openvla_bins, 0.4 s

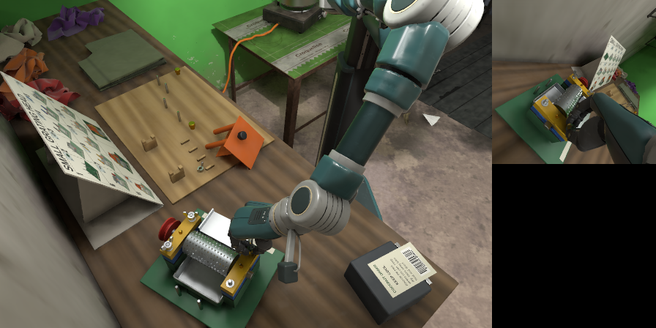R 8 168 687, 2 60 80, -95 -25 21, 6, tips 14 34 124, 24 53 124, 6 58 125, -10 43 56, -22 42 51. Base. Camera 1556, -2 -64 -77

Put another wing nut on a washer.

127 127 128 130 175 184 0 128 128 128 127 127 128 128 128 128 128 128 128 128 128 128 128 128 128
